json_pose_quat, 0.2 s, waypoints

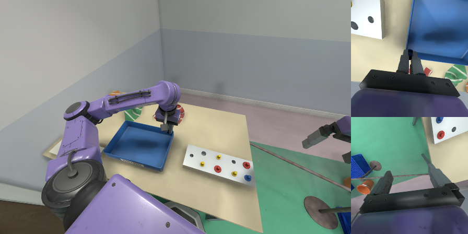R 498 -312 1039, 0 0 -100, 0 100 0, 94. L 394 218 936, 0 1 -100, -21 98 1, 11. Base. Head 28 48. Camera 120 37 1389, 59 31 -74, 47 -88 0
{"right": {"position": [0.498, -0.312, 1.039], "rotation": [0.000, 0.000, 1.000, 0.000], "gripper": 0.094}, "left": {"position": [0.394, 0.218, 0.936], "rotation": [0.001, 0.105, -0.995, -0.005], "gripper": 0.011}, "base": [0.000, 0.000, 0.000], "head": [0.489, 0.839]}

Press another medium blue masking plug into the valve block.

{"left": {"position": [0.404, 0.160, 0.934], "rotation": [0.001, 0.106, -0.994, 0.000], "gripper": 0.000}}
